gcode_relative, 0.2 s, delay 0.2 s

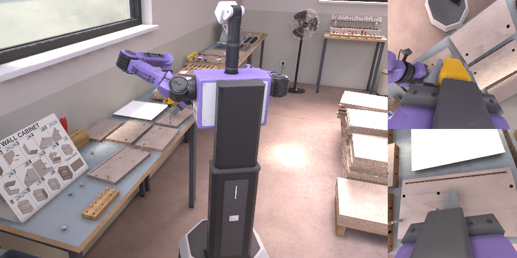R 557 219 836, 33 60 -73, 88 -47 1, 0. L 412 255 993, -25 -9 -96, -31 95 0, 46. Base. Camera -1470 413 1663, 90 -14 -42, -15 -99 1

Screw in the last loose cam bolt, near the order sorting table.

T2 G91 G1 X11.3 Y1.9 Z17.6 A-0.1 B0.3 C3.5 S36.4
